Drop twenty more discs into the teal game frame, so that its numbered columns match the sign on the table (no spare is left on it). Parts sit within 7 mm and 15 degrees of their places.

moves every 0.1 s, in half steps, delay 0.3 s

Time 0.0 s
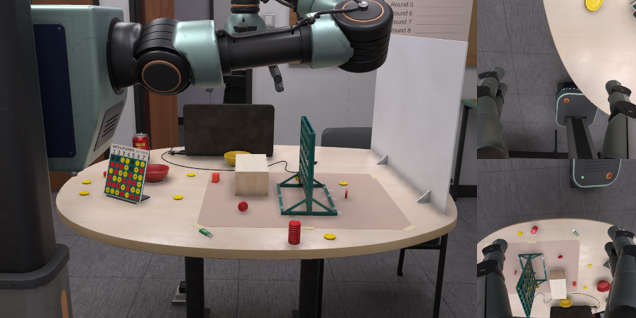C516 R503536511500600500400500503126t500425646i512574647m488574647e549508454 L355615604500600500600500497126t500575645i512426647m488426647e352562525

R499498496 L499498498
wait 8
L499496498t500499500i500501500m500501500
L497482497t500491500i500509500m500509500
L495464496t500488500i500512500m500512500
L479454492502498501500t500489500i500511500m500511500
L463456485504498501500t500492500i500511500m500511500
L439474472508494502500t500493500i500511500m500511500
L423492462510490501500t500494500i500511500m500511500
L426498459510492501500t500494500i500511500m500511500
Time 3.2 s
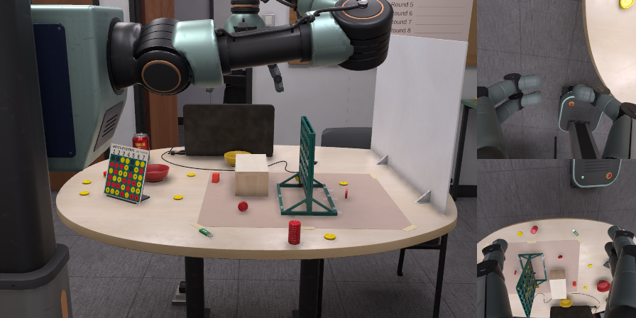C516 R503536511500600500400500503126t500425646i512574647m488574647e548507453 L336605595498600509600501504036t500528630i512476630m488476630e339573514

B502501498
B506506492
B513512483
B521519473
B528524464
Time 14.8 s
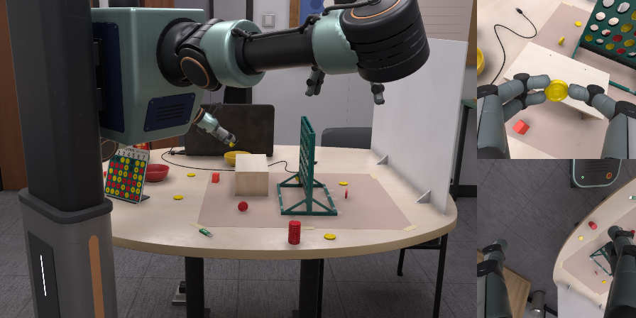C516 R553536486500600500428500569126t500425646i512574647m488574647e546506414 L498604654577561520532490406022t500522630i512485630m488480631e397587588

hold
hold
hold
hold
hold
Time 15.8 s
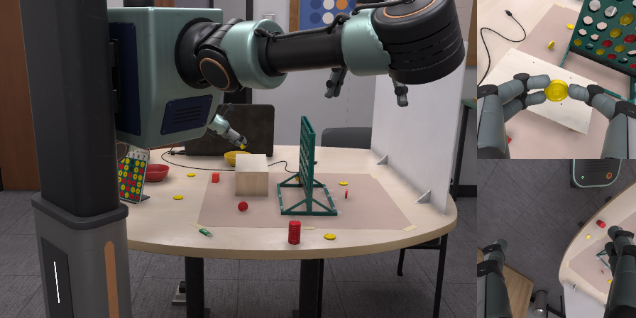C516 R560536481500600500428500569126t500425646i512574647m488574647e555506407 L505604649577561519532490406022t500522630i512485630m488480631e407587582

L534478491507510490500
L547466488511510484500
L563450482515512477500
L574434479518516472500
L574432479518518472500
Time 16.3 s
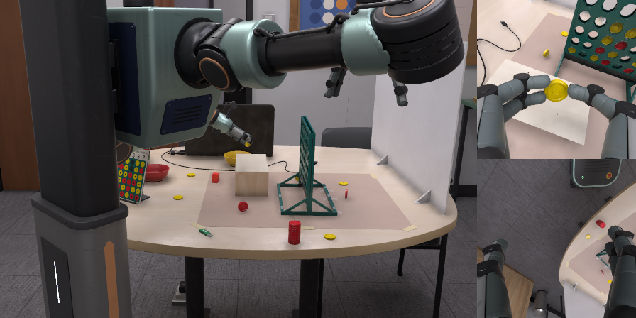C516 R560536481500600500428500569126t500425646i512574647m488574647e555506407 L511601647581556517527491404022t500522630i512485630m488480631e409588581

L570434480519518470500
L565440483521518471500
L563440482521518471500
L565436483519518468500
L565442483519516470500i500502499
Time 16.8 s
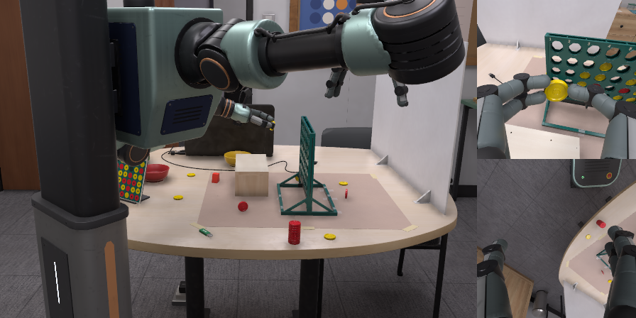C516 R560536481500600500428500569126t500425646i512574647m488574647e555506407 L530584642594532512511502401022t500522630i512485630m488480631e422588580

L562456486518514474500
L558472487515512477500
L546496492511508484500
L528514495
L513514497
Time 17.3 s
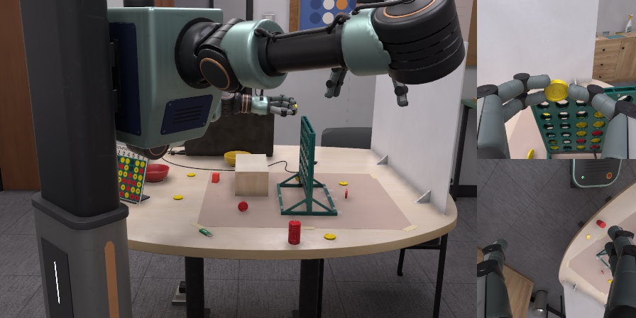C516 R560536481500600500428500569126t500425646i512574647m488574647e555506407 L548570638600505500499518402022t500522630i512485630m488480631e435584580

L501504498501500498500
L496498499
hold
L498500501499502502500
L501504502500508508500
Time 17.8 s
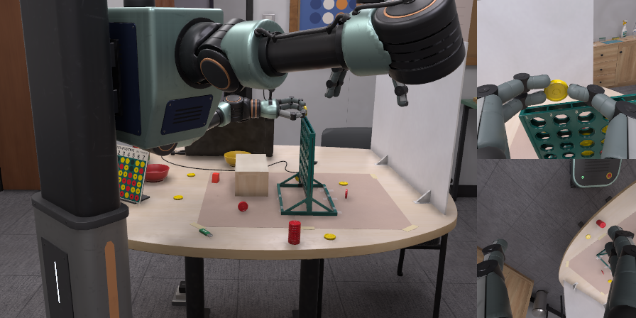C516 R560536481500600500428500569126t500425646i512574647m488574647e555506407 L554572637600500498498522402022t500522630i512485630m488480631e441581580

L503508503501514513500
L501512502501512511500
L498514501
L496512499
L497508497
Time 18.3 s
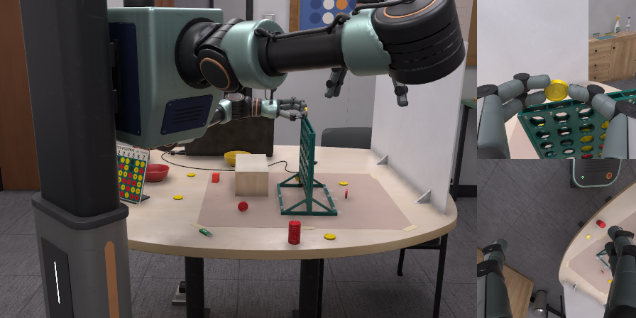C516 R560536481500600500428500569126t500425646i512574647m488574647e555506407 L555574637599506491490521403022t500522630i512485630m488480631e443579583

hold
L498500499
hold
hold
hold
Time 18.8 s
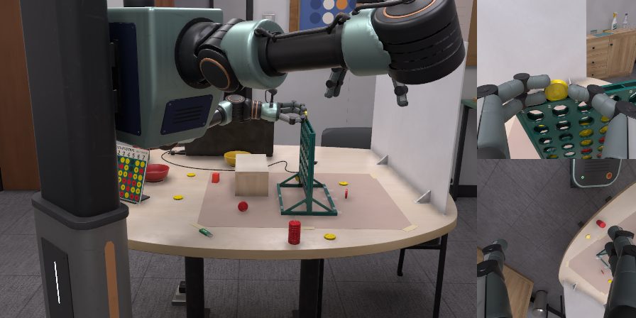C516 R560536481500600500428500569126t500425646i512574647m488574647e555506407 L555576637599507490489522403022t500522630i512485630m488480631e443578584

hold
hold
L496498501
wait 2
L496496499
hold
Lt500497498i500501499m500503499
L496496499t500499500i500501500m500501500
Lt500502500i500498500m500498500
L498496499t500503500i500497500m500497500
